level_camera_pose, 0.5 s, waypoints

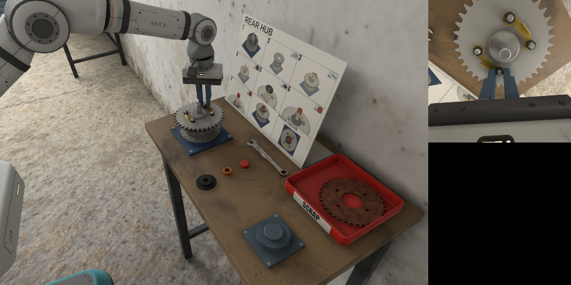R -51 509 791, -1 100 0, -99 -1 16, 12. Base. Camera 605, -3 65 76, 100 4 0
R487627448499600500401499516012 B500500500

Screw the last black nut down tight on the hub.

R487627448500600500412500453027
